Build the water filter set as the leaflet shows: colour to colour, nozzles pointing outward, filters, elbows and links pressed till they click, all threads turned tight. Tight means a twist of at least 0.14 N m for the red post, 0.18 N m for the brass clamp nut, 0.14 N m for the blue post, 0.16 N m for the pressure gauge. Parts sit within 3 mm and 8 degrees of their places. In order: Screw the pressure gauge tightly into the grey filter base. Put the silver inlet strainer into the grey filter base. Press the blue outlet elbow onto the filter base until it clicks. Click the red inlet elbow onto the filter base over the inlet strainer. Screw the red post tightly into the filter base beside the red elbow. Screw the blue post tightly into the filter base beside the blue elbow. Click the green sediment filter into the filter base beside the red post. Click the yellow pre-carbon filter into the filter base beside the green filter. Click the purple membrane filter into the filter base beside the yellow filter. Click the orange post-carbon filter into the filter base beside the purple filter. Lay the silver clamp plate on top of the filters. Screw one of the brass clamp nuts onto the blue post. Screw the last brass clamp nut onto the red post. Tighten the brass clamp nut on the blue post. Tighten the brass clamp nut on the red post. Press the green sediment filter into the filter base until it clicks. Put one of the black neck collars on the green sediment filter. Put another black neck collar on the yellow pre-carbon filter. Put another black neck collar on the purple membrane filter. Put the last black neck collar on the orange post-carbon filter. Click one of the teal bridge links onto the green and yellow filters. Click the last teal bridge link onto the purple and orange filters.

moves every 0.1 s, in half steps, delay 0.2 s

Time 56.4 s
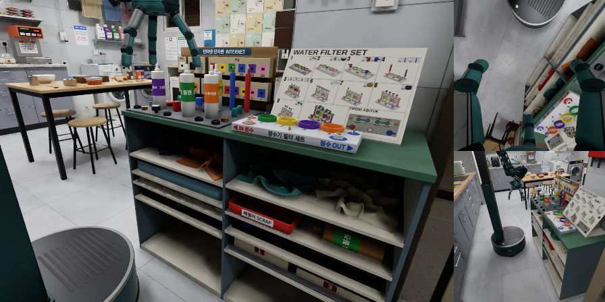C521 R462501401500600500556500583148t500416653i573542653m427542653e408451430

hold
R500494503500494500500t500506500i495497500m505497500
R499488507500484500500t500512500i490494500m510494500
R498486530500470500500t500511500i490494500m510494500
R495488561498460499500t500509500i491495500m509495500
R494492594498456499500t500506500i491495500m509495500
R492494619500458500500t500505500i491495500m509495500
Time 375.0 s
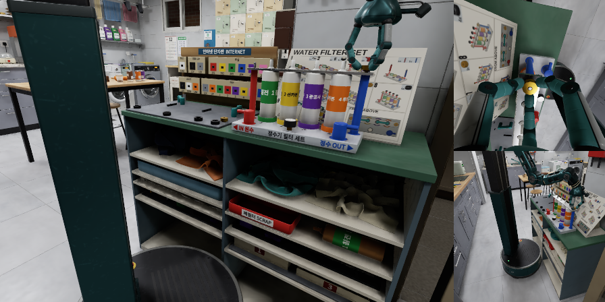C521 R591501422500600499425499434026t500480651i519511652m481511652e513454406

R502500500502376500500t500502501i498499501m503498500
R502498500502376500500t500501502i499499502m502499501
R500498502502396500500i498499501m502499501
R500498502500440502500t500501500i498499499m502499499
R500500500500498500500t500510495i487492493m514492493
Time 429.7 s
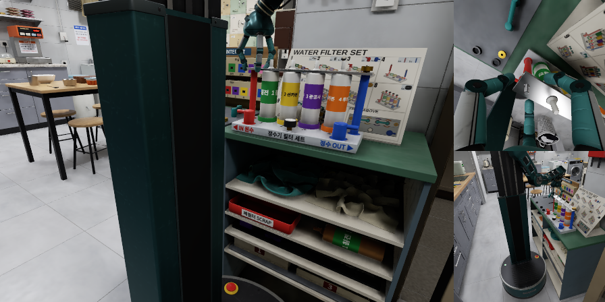C521 R524505465500600501587500451058t500463653i532519652m467519652e525453392

R500500500
hold
hold
R488500508
R477500514
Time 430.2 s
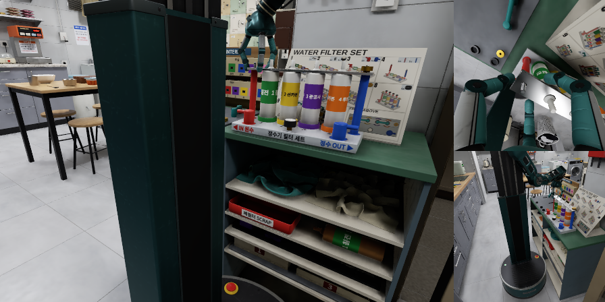C521 R525505464500600501587500451058t500462653i532519652m467519652e526453391

R481498512
hold
hold
hold
hold
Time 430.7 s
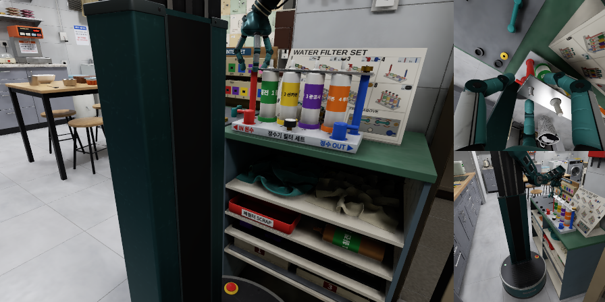C521 R522505467500600501587500451058t500462653i532519652m467519652e525452393

hold
hold
R510500492
R521500486
R521500486
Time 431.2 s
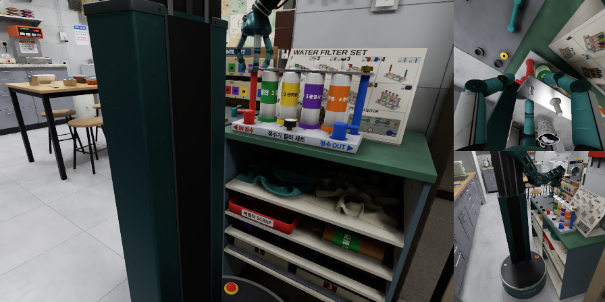C521 R522505466500600501587500451058t500462653i532519652m467519652e525452393

R512500492
hold
hold
hold
R499500501
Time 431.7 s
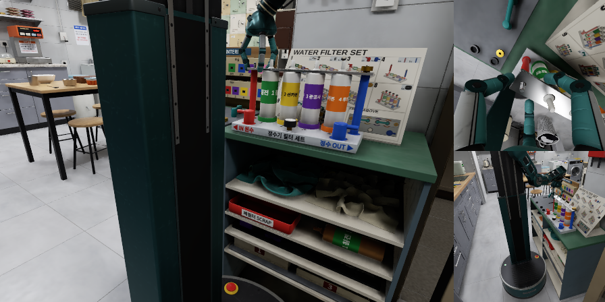C521 R526505464500600501587501451059t500462653i532519652m467519652e526453391

R486500509
R475498515
R479498514
hold
hold
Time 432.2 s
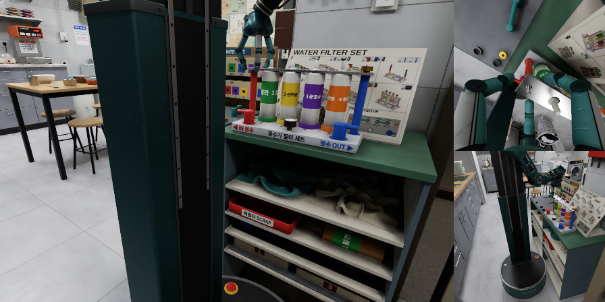C521 R522505466500600501587500451059t500462653i532519652m467519652e525452392

hold
R500500497
hold
hold
hold
